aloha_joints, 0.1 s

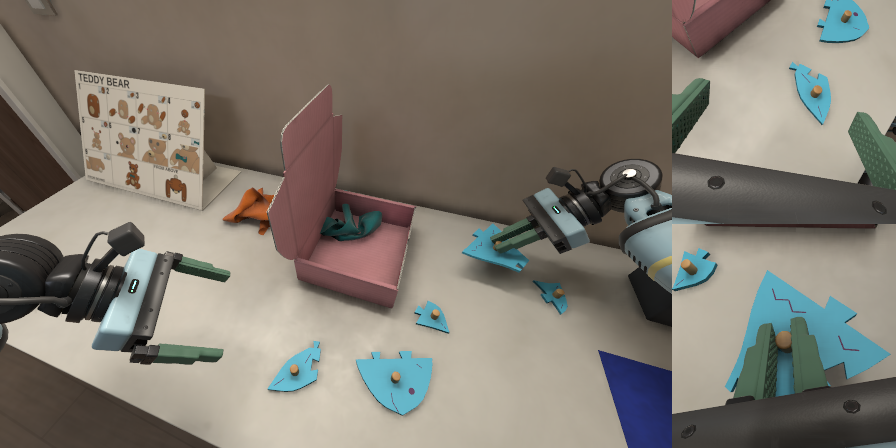R joints 76 48 -34 70 -76 92 -80, 563 -332 84, -1 73 -68, 100 0 0, 13. L joints 49 62 -22 135 -86 64 -30, 386 169 143, 15 -75 -64, -98 -18 -1, 110. Torso joints 385. Base. Head 0 46. Camera 202 -1 510, 70 0 -72, 0 -100 0
[0.849, 1.081, -0.387, 2.348, -1.502, 1.109, -0.520, 1.00, 1.321, 0.840, -0.590, 1.225, -1.332, 1.611, -1.390, 0.11, 0.385, 0.000, 0.000, 0.000, 0.000, 0.800]

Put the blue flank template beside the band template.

[0.844, 1.085, -0.383, 2.349, -1.499, 1.106, -0.523, 1.00, 1.319, 0.842, -0.589, 1.232, -1.332, 1.609, -1.386, 0.00, 0.386, -0.003, 0.015, -0.033, 0.000, 0.799]
